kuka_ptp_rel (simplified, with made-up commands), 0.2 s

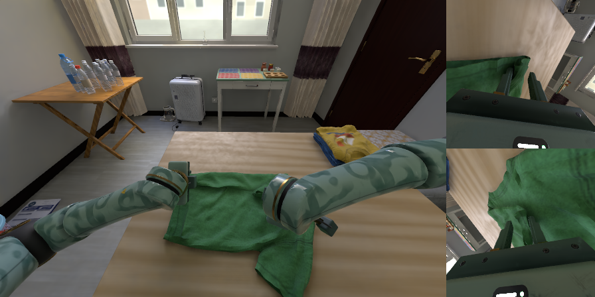R joints 111 34 -105 136 98 -126 81, 480 -160 36, 53 -24 -81, -74 32 -58, 34. L joints 67 32 -63 127 61 -123 22, 562 120 30, 71 0 -71, 71 0 71, 33. Torso joints 162. Base. Head 0 39. Camera 237 0 424, 78 0 -63, 0 -100 0

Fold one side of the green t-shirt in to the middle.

R: PTP_REL {A1 0.16, A2 -0.37, A3 -0.31, A4 0.32, A5 0.25, A6 -0.19, A7 0.83}
L: PTP_REL {A1 -0.11, A2 0.00, A3 0.09, A4 0.24, A5 0.72, A6 -0.59, A7 0.42}
L: GRIP(33.6)
